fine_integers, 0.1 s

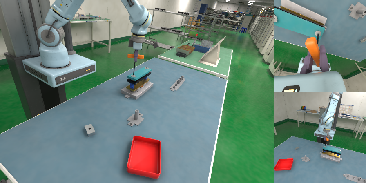R 522 154 228, 1 -1 -100, 56 -83 1, 17. Base. Camera 901 -495 486, -40 76 -52, 84 53 13
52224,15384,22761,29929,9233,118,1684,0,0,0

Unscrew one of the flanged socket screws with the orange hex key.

52342,15495,22561,29115,11571,121,44,-1,13,0
